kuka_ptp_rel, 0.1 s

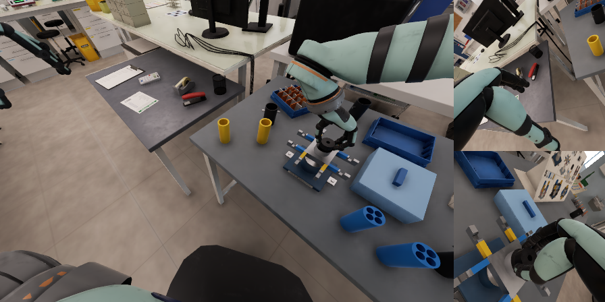R joints 125 43 -105 95 -118 133 -59, 485 -143 123, -1 0 -100, -22 -98 0, 23, tips 12 24 103, 18 59 105, 4 61 105. L joints -26 95 92 120 150 -126 79, 320 389 323, 0 0 -100, -100 0 0, 81, tips 13 10 103, 18 -89 104, 3 -90 105. Torso joints 180. Base. Camera 179 24 438, 56 20 -80, 26 -96 -5

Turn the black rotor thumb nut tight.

R: PTP_REL {A1 -0.70, A2 0.02, A3 0.49, A4 -1.39, A5 0.97, A6 1.27, A7 2.95}
R: GRIP(8.3)
R: SET_thumb({thumb_x 1.2, thumb_y 1.4, thumb_z -1.1})
R: SET_middle({middle_x 0.2, middle_y -0.9, middle_z 0.0})
L: PTP_REL {A1 0.00, A2 -0.08, A3 0.05, A4 0.02, A5 0.05, A6 -0.06, A7 0.00}
